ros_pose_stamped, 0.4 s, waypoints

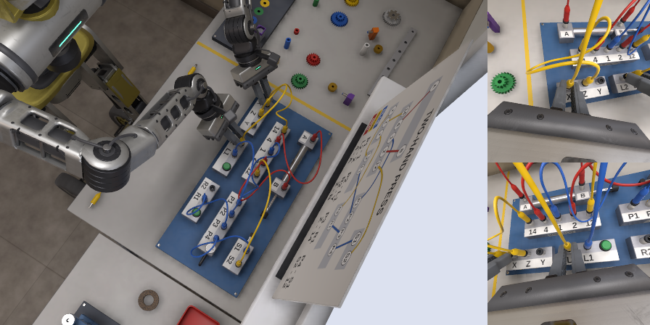R 491 84 71, 65 5 -76, 7 -100 -1, 11. L 493 224 68, 60 -22 -77, -35 -93 -1, 11. Base. Camera 649 -335 1163, -10 32 -94, 86 50 8
right_pose: {position: {x: 0.4907, y: 0.0839, z: 0.0705}, orientation: {x: -0.938, y: -0.032, z: -0.346, w: 0.017}}
right_gripper: {position: 0.0106}
left_pose: {position: {x: 0.4933, y: 0.2240, z: 0.0680}, orientation: {x: 0.925, y: -0.171, z: 0.335, w: 0.057}}
left_gripper: {position: 0.0106}
base: {forward: 0.0000, left: 0.0000, turn_left: 0.000}

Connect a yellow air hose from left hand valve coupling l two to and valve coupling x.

right_pose: {position: {x: 0.4892, y: 0.0807, z: 0.0470}, orientation: {x: -0.947, y: -0.036, z: -0.320, w: 0.008}}
right_gripper: {position: 0.0000}
left_pose: {position: {x: 0.4911, y: 0.2262, z: 0.0588}, orientation: {x: 0.930, y: -0.170, z: 0.321, w: 0.055}}
left_gripper: {position: 0.0000}
